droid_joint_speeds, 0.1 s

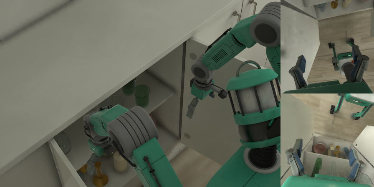R joints 152 -4 8 122 0 -30 9, 414 -228 250, 0 0 -100, 0 100 0, 116. L joints 141 -4 13 100 -7 -41 18, 512 186 248, 0 0 -100, 0 -100 0, 116. Torso joints 86. Base. Camera -218 709 1600, 47 -46 -75, -73 -69 -3

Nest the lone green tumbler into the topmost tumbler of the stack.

[0.10, 0.00, 0.00, -0.02, 0.03, -0.11, -0.03, 0.00, 0.08, 0.02, 0.00, 0.01, 0.01, -0.07, -0.02, 0.00, -0.091, 0.000, 0.000, 0.00]
